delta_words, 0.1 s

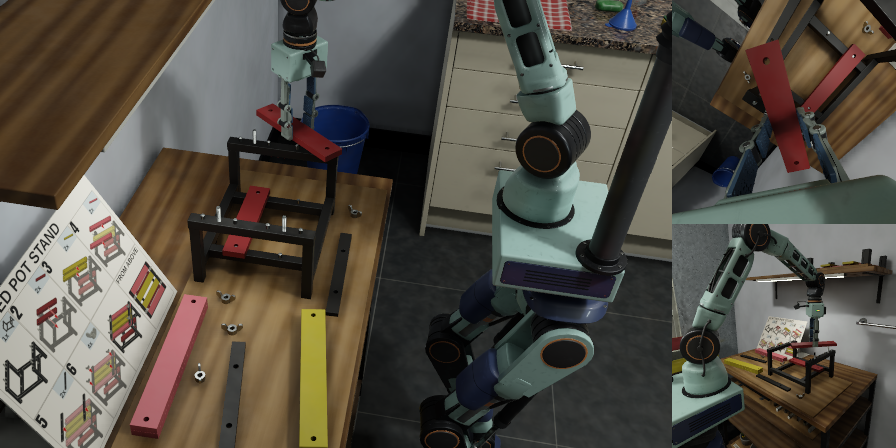R -35 816 1303, 0 100 1, -74 1 -67, 44. Base. Camera 1064, 3 64 77, 100 -5 0

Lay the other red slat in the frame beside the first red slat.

R left 6 down 7 near 58 cw 16 close 11 B500500500
